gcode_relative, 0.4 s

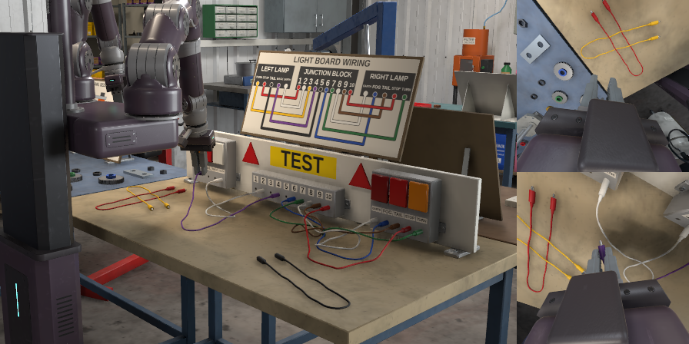R 421 101 108, 23 15 -96, 56 -83 1, 11. L 329 375 260, 9 -10 -99, -71 -71 1, 21. Base. Camera -802 -1442 530, 67 71 -21, 73 -69 0

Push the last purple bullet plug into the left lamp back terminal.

T1 G91 G1 X54.7 Y64.8 Z-33.2 A3.3 B-5.4 C-27.4 S0.0
